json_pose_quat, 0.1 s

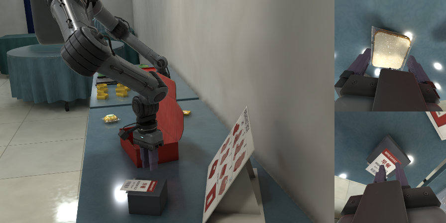R 262 -330 931, 1 1 -100, 64 -77 0, 26. L 379 491 831, 1 0 -100, -49 -87 0, 94. Base. Camera 222 -1498 1479, 9 95 -30, 99 -10 -4
{"right": {"position": [0.262, -0.330, 0.931], "rotation": [0.001, -0.941, -0.340, -0.008], "gripper": 0.026}, "left": {"position": [0.379, 0.491, 0.831], "rotation": [0.002, 0.968, -0.252, 0.003], "gripper": 0.094}, "base": [0.000, 0.000, 0.000]}

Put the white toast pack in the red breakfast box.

{"left": {"position": [0.380, 0.491, 0.811], "rotation": [-0.001, 0.968, -0.252, 0.000]}}
